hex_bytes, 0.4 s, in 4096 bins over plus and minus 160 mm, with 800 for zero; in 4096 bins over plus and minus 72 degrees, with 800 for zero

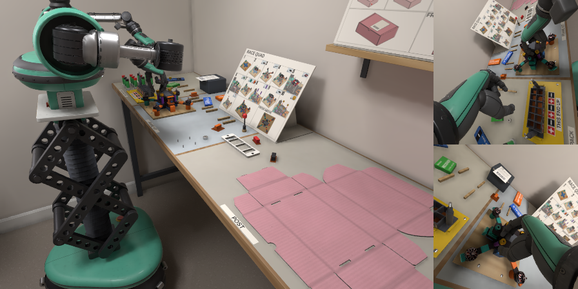R -283 401 1315, 1 100 0, 88 0 47, 22, tips 15 29 124, 24 65 125, 7 65 125, -10 41 60, -22 40 55. L -361 309 1522, 1 100 0, -92 1 39, 21, tips 15 -22 125, 16 -72 125, 6 -44 75, -10 -40 66, -21 -39 60. Base. Camera 494, 0 47 88, 100 1 0

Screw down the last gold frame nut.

7F88107FF80380152DC538008008008008008008008008008007F482E8087F2827800800800800800800C8A800800800800800800800800800800800800800800800800800800
